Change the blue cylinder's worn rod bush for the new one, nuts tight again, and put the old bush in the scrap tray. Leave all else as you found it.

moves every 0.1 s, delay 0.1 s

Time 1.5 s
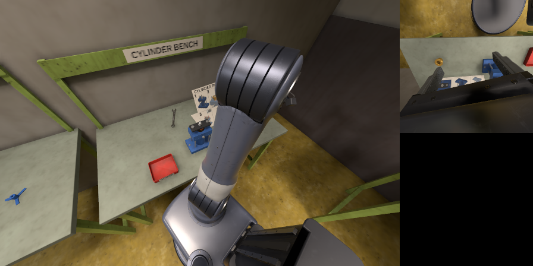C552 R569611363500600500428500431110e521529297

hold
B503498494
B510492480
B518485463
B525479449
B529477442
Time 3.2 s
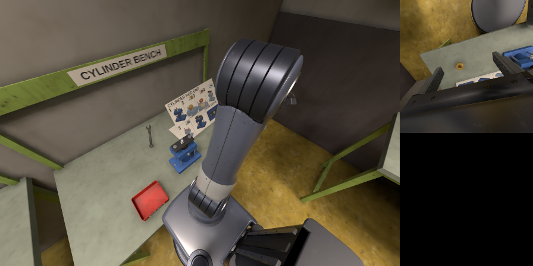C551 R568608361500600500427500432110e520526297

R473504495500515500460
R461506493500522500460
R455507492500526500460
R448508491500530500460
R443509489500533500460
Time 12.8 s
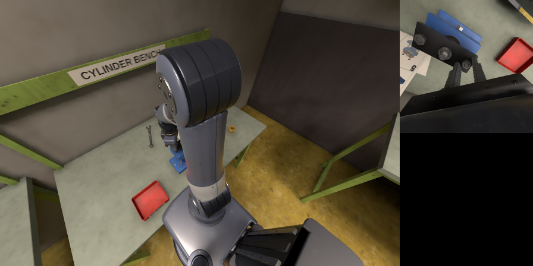C551 R468644344500600500490500401026e499525294

R500500500500558500500
R501499500500558500500
R501499500501558500500
R500500500501557500500
R500500500500558501500
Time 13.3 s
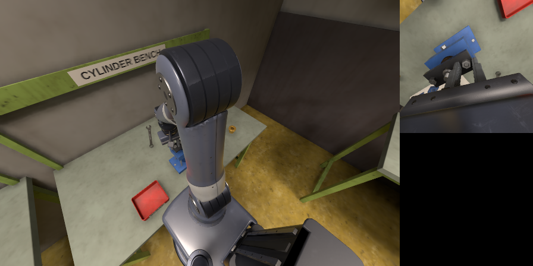C551 R468644344500600500412501453026e499525294

R500500500500558501500
R501500500500558500500
R501500500500558500500
R500499500500558500500
R500499500500558500500
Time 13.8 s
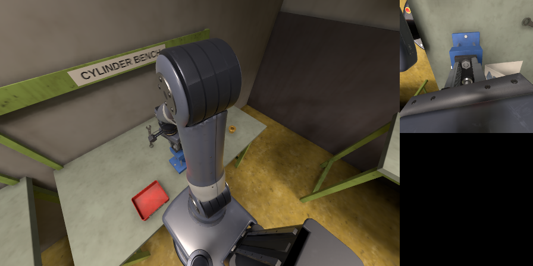C551 R468644344500600500424500565026e499525294

R500500500501558500500
R501500500501558500500
R501500500500554500474
R501500500500534501500
R500500500500512500500
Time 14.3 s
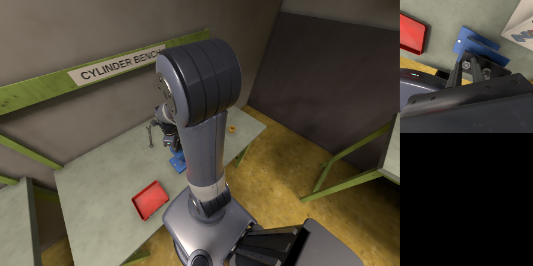C551 R468644343500600500517500599018e499525294

R500500501500502500500
R500500501500496500500
R500499501500475500500
R500499501500453500500
R500499501500443500500
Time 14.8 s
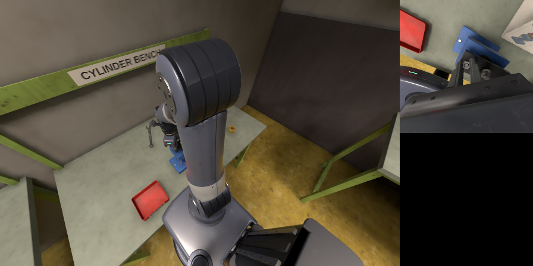C551 R468644343500600500497500600016e499525294

R500499501500441501500
R500499501500441501500
R500499500500441500500
R500499500500441500500
R500499500500442500500
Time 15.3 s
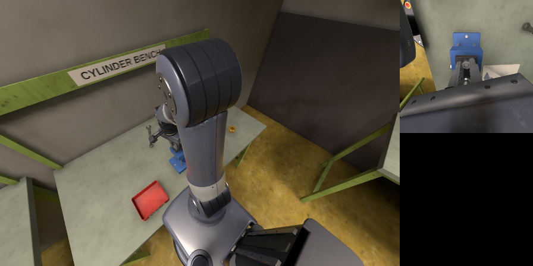C551 R468644343500600500409500541016e499525294

R500499500500442500500
R500499500500442500500
R500499500500442500500
R500499501500441500500
R500499501500442500500
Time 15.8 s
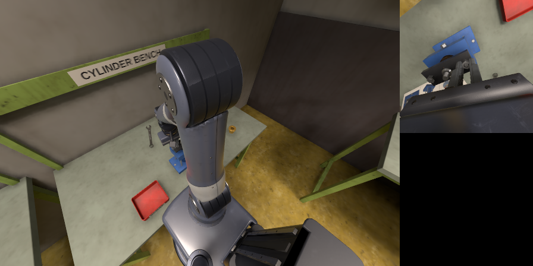C551 R468644343500600501421500438016e499525293

R500499501500441500500
R500499501500442500500
R500499501500441500500
R500499501500441500500
R500499501500441500500
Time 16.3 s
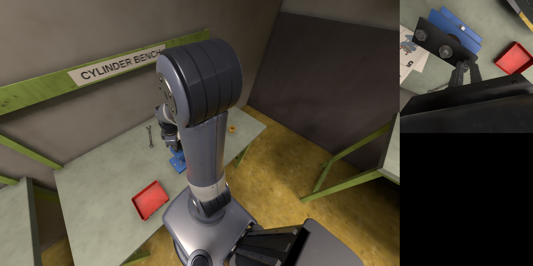C551 R468644343500600500520500402016e499525294

R500499501500442500500
R500499501500442500500
R500499501500442500500
R500499501500443500500
R500499501500448500500
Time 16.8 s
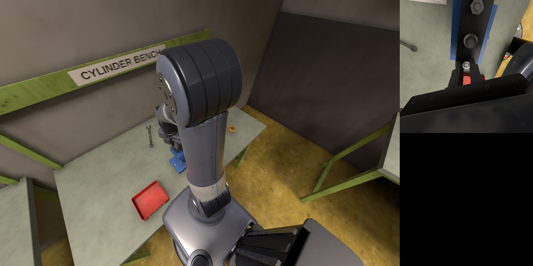C551 R468644343500600500596500473016e499525294

R500500501500456500500
R500500501501471500500
R500500501501484500510
hold
hold
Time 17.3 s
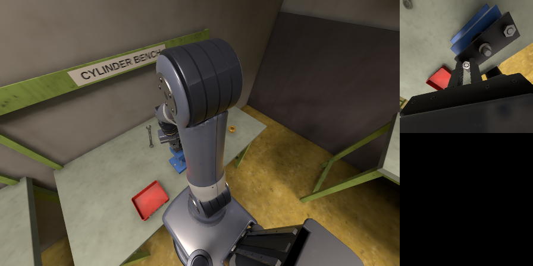C551 R467644344500600500595500531021e499525294

R501500500500500500500
hold
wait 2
R500499499500524500500
R500499500500548500500
R500500500500557500500
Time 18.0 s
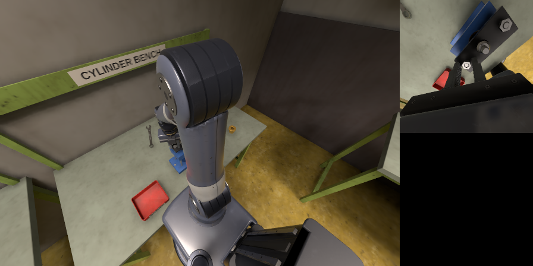C551 R468644343500600500600500506026e499525293

R501500500500558500500
R501500500500558500500
R500500500500558500500
R500500500500558500500
R500500500500558500500
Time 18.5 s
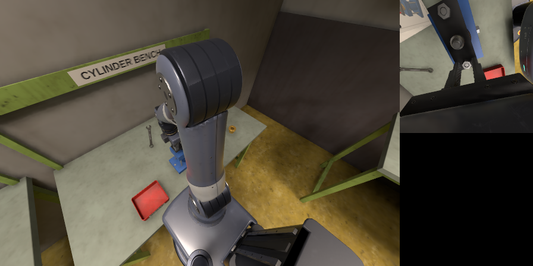C551 R467644344500600500552500415026e499525294

R501499500500557500500
R501499500500559500500
R500500500500558500500
R500500500500558500500
R500500500500558500500
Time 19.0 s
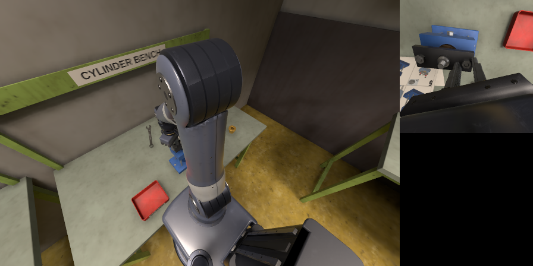C551 R467644344500600500449500414026e499525294

R501500500501558500500
R501500500501558500500
R500499500500557501500
R500499500500558501500
R501500500500558500500
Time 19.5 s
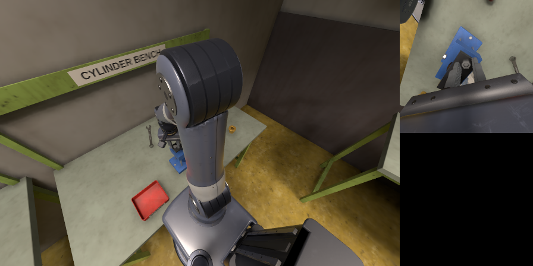C551 R467644344500600500400500505026e499525293

R500500500500558500500
R500500500500558500500
R500500500500558500500
R501500500500558500500
R501500500500558500500
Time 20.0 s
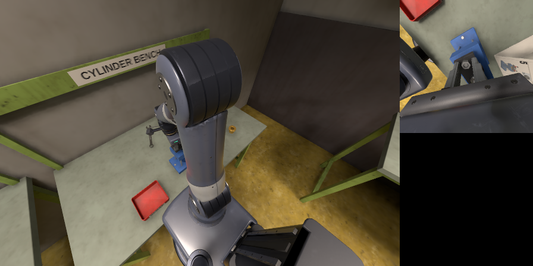C551 R467644344500600500459500591026e499525294

R501500500501553500474
R500499500501533500500
hold
hold
R500499501500496500500
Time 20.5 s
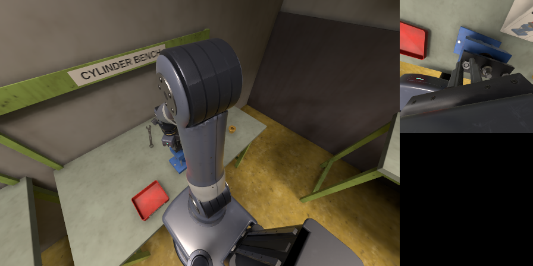C551 R468644343500600500521500598016e499525294

R500499501500476500500
R500499501500454500500
R500499501500443500500
R500499501500440500500
R500499501500440500500
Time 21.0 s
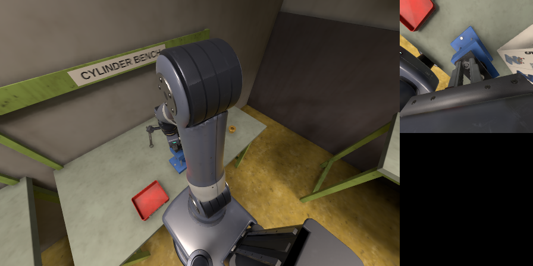C551 R468644343500600500455500589016e499525294

R500499501500440500500
R500499501500441500500
R500499501499441500500
R500499501500440500500
R500499501500441500500
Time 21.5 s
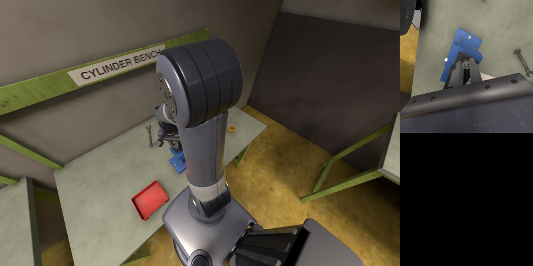C551 R468644343500600500400500500016e499525294

R500499501500441500500
R500499501500442500500
R500499501500442500500
R500499501500441500500
R500499501500440500500
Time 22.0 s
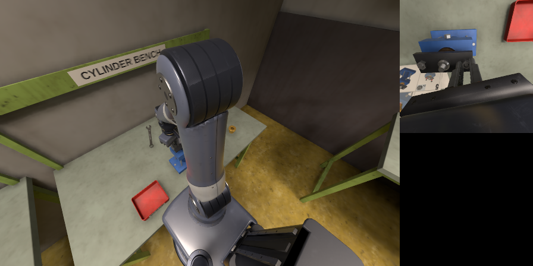C551 R468644343500600500455500411016e499525294

R500499501500441500500
R500499501500442500500
R500499501500442500500
R500499501500441500500
R500499501500441500500
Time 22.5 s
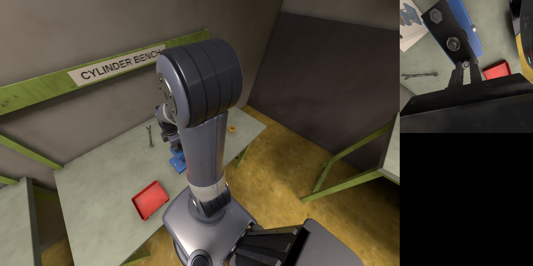C551 R468644343500600500560500420016e499525294

R500499501500441500500
R500499501500442500500
R500499501500447500500
R500499501500456500500
R500499501500470500500
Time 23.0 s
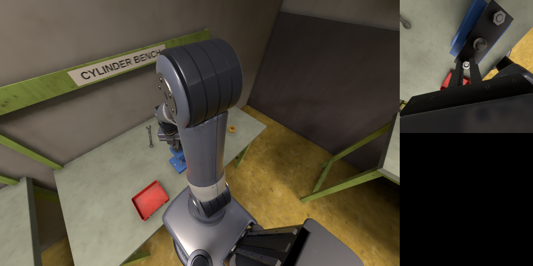C551 R468644343500600500600500509016e499525294

R500499501500484500510
R500499501500494500500
R500500500500498500500
hold
R501500499500504500500
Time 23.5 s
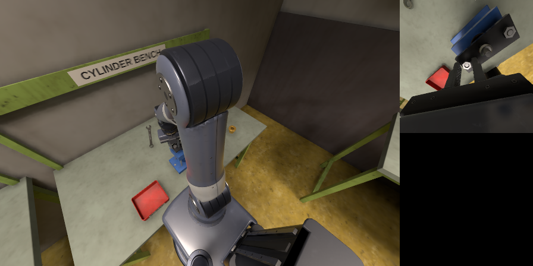C551 R467644344500600500595500531026e499525293

R501500500500525500500
R501500500500546500500
R500500500500556500500
R500499500500558500500
R500499500500558500500
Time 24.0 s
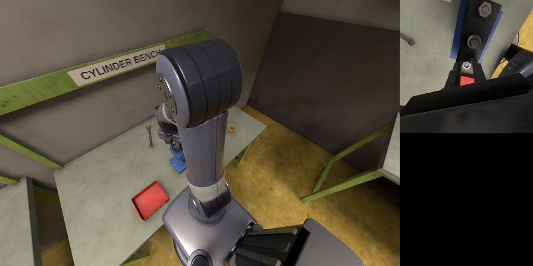C551 R467644343500600500593500464026e499525293

R501500500501557500500
R501500500501558500500
R500500500500558500500
R500500500500557500500
R501500500500557500500
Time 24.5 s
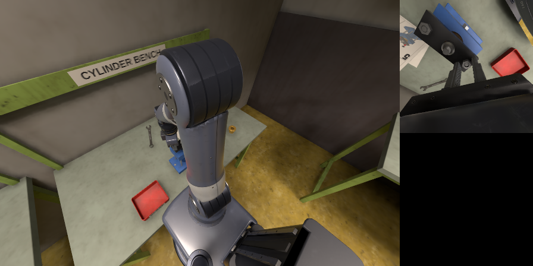C551 R467644344500600500511500401026e499525293

R501499500500558501500
R500499500500558501500
R500500500500558500500
R500500500500557500500
R500500500500557500500
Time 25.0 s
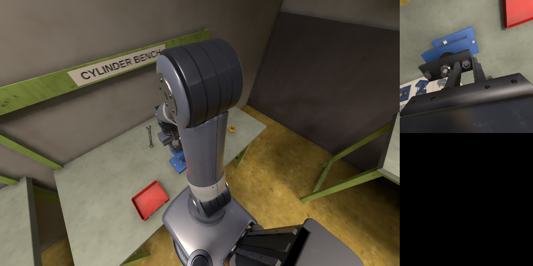C551 R467644344500600500417500444026e499525293

R501500500500557500500
R501500500500557500500
R501500500500558500500
R500499500500558500500
R500499500501558500500
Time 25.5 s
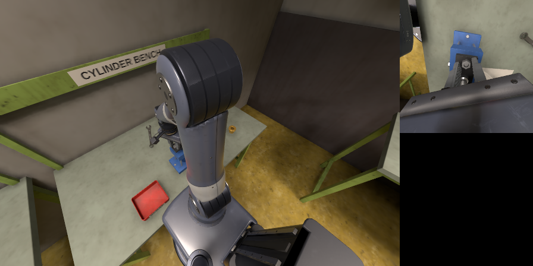C551 R468644344500600500412500548026e499525293

R500500500501557500500
R501500500500558501500
R501500500500559501500
R500500500500554500474
R500500500500533500500
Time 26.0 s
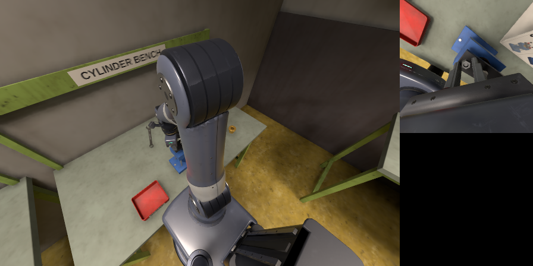C551 R468644343500600500501500600025e499525293

R500499500500512500500
hold
hold
hold
R500499501500475500500
R500499501500451500500
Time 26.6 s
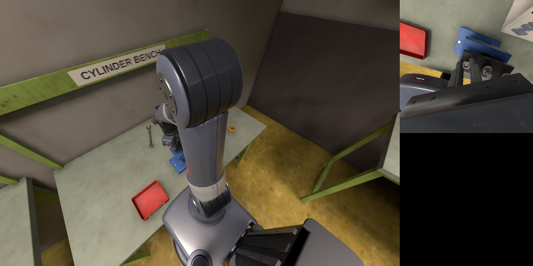C551 R468644343500600500521500598016e499525293

R500499501500442500500
R500499501500441500500
R500499501500441500500
R500499501500440500500
R500499501500440500500
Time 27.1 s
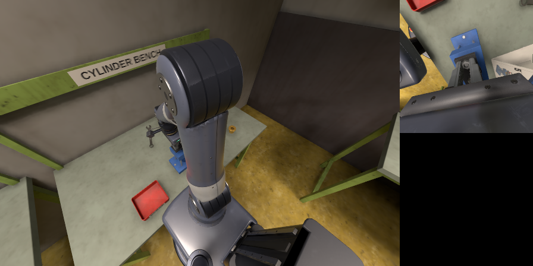C551 R468644343500600500429500570016e499525293

R500499501500441500500
R500499501500441500500
R500499501500441500500
R500499501500441500500
R500499501500441500500
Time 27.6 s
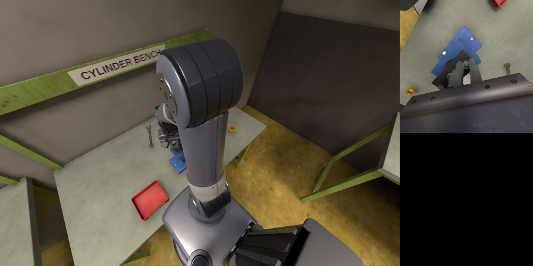C551 R468644343500600500402500478016e499525293

R500499501500441500500
R500499501500440500500
R500499501500441500500
R500499501500442500500
R500499501500442500500
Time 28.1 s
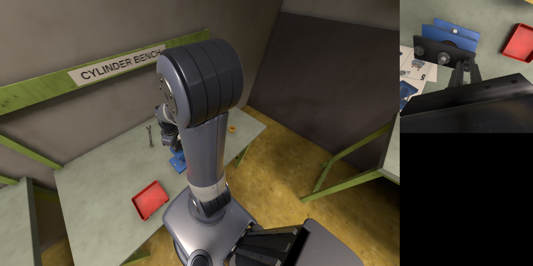C551 R468643343500600500487500401016e499525293

R500499501500441500500
R500499501500440500500
R500499501500441500500
R500499501500442500500
R500499501500443500500
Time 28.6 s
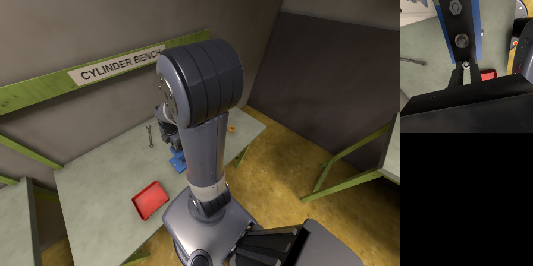C551 R468643343500600500583500444016e499525293

R500499501500447500500
R500499500500456500500
R500499500500471500500
R500499501500484500510
R500499501500493500500
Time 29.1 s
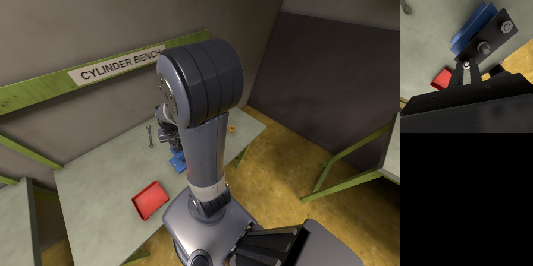C551 R468643343500600500597500525016e499525293

hold
R501500499
R501500499500504500500
R501500500500524500500
R500500500500546500500
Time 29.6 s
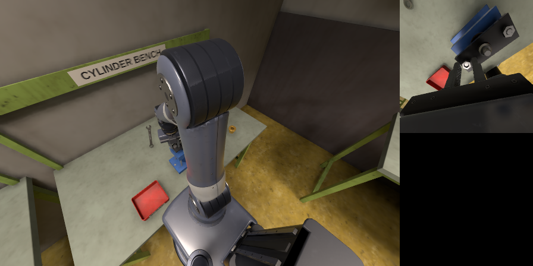C551 R468643343500600500596500529026e499525293

R500500500500556500500
R500500500500558500500
R501500500500558500500
R501500500500558500500
R500500500500558500500
